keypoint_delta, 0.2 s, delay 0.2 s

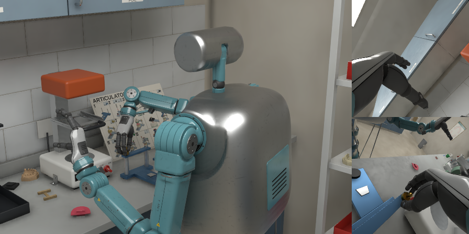R -206 711 1867, 0 100 -1, -38 -1 -93, 29, tips 15 25 125, 24 69 125, 7 69 125. L -376 499 1505, -80 -22 56, -24 97 5, 96, tips 15 12 123, 21 -106 124, 4 -106 125. Base. Camera 1735, 0 29 96, 100 1 0

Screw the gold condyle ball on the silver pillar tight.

R500502499497499493505501514t500507500i500495500m500495500 B500500500
